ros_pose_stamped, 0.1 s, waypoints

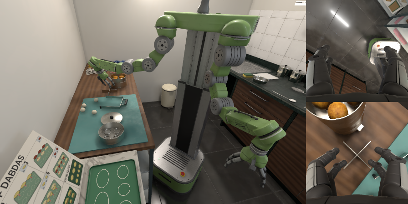R 173 -726 90, -40 1 -91, 2 100 0, 86, tips 19 -51 147, 18 51 147, -18 37 147, -18 -36 147. L 344 453 84, 0 0 -100, 0 -100 0, 126, tips 18 74 147, 18 -74 147, -18 -74 147, -18 74 147. Base. Camera 927 346 708, -68 -50 -54, -61 79 3
right_pose: {position: {x: 0.1732, y: -0.7265, z: 0.0896}, orientation: {x: -0.007, y: -0.978, z: -0.003, w: 0.207}}
right_gripper: {position: 0.0860}
right_thumb: {thumb_x: 0.0187, thumb_y: -0.0508, thumb_z: 0.1470}
right_index: {index_x: 0.0184, index_y: 0.0512, index_z: 0.1467}
right_middle: {middle_x: -0.0184, middle_y: 0.0373, middle_z: 0.1466}
right_ring: {ring_x: -0.0184, ring_y: -0.0362, ring_z: 0.1468}
left_pose: {position: {x: 0.3437, y: 0.4527, z: 0.0836}, orientation: {x: -1.000, y: 0.000, z: 0.001, w: 0.000}}
left_gripper: {position: 0.1261}
left_thumb: {thumb_x: 0.0184, thumb_y: 0.0740, thumb_z: 0.1466}
left_index: {index_x: 0.0184, index_y: -0.0741, index_z: 0.1465}
left_middle: {middle_x: -0.0184, middle_y: -0.0741, middle_z: 0.1465}
left_ring: {ring_x: -0.0184, ring_y: 0.0741, ring_z: 0.1465}
base: {forward: 0.0000, left: 0.0000, turn_left: 0.000}

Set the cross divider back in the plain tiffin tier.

right_pose: {position: {x: 0.1727, y: -0.7264, z: 0.0891}, orientation: {x: -0.007, y: -0.978, z: -0.003, w: 0.207}}
right_thumb: {thumb_x: 0.0187, thumb_y: -0.0506, thumb_z: 0.1470}
right_index: {index_x: 0.0184, index_y: 0.0513, index_z: 0.1468}
right_middle: {middle_x: -0.0184, middle_y: 0.0267, middle_z: 0.1466}
right_ring: {ring_x: -0.0184, ring_y: -0.0261, ring_z: 0.1468}
left_pose: {position: {x: 0.3433, y: 0.4523, z: 0.0839}, orientation: {x: -1.000, y: 0.000, z: 0.001, w: -0.001}}
base: {forward: 0.0005, left: 0.0003, turn_left: 0.000}
